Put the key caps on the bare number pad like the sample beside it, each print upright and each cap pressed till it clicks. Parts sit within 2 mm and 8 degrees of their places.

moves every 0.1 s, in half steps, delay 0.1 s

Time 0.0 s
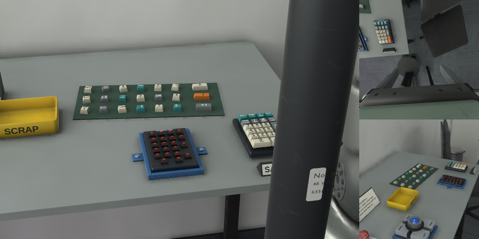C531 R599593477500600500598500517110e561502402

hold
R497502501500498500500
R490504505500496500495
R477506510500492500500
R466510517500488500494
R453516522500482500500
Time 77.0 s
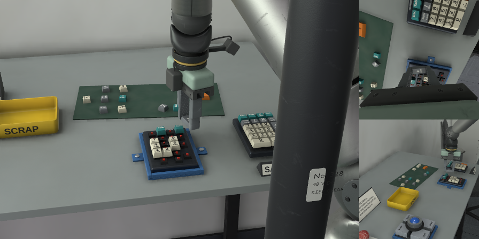C531 R504648496499600500540500408037e509529429

R492508467500526500500
R496510483500512500500
R498512495
R499516502
R499516502
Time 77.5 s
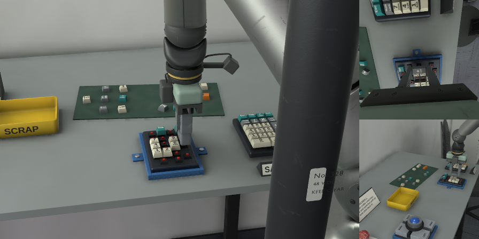C531 R502650487499600500518500402037e506527423

R500512500
R500508500
hold
R500502500
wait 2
R500502500500500500510
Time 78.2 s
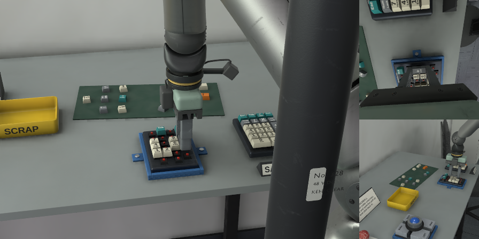C531 R502653487499600500518500402037e505529425

R500502500500500500504
hold
hold
hold
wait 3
R500490500
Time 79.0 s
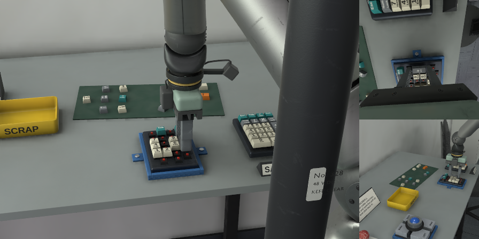C531 R502653487499600500518500402041e505529425

R500480500
R498482499
R498492499500500500460
R500500500
hold
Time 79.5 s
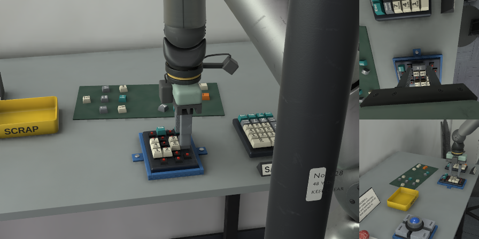C531 R502650487499600500518500402024e506527423

R500504500
R500506500
R500508500
R500510500
R500514500
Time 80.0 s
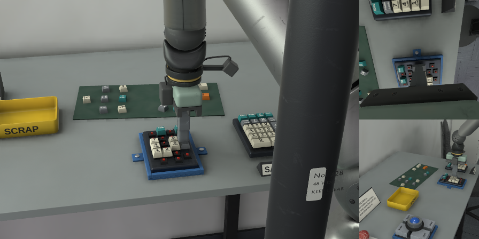C531 R502651487499600500518500402000e506528424

R500518500
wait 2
R500514500
R499508502
R495500507500502500500
R488492519500504500526
